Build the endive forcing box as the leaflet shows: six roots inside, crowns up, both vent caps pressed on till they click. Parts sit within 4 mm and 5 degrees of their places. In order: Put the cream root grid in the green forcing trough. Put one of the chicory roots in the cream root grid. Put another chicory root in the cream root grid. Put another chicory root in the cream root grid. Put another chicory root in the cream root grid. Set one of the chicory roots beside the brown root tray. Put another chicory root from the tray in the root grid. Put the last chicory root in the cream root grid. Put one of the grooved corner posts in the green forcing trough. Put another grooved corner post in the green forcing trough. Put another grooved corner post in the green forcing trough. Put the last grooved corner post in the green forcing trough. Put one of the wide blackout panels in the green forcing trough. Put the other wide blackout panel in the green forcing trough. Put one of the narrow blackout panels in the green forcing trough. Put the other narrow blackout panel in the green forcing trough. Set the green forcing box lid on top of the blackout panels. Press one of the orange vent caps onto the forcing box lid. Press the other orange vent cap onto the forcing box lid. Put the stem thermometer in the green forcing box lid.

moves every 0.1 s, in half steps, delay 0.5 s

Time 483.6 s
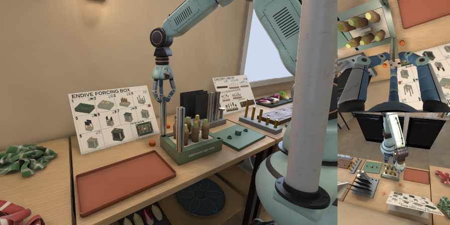C520 R494547430500600500404500527023t500480646i518510646m484509646e562448391

hold
R500500500
hold
hold
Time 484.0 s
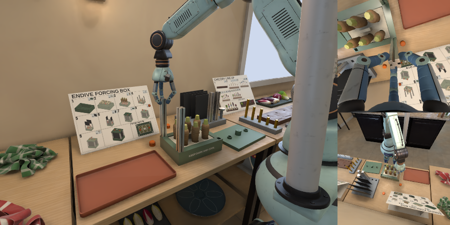C520 R494549430500600500404500527023t500480646i518510646m484509646e561448391

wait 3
Rt500508497i491492495m508494496
Rt500499500i499500500m501500500
Rt500498500i502501500m498501500
Rt500496500i504502500m497502500
Rm497502500
hold
Ri501501500
Rm498501500
R500492500t500498500i502502500m497502500
R500476500
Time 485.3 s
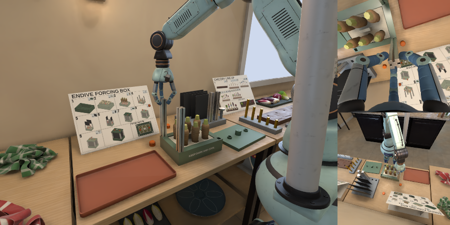C520 R494549430500600500404500527029t500477647i520511647m481511646e561448391

R502458503t500497500m497502500
R511442509500498500500
R527440525
R551450544i501500500
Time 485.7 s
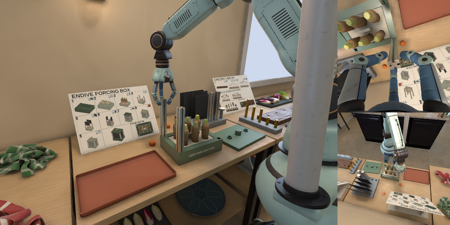C520 R494548430500600500404500527034t500475647i522512647m479512647e561448391

R568464557
R577480563
R578492565
R577498566500498500500
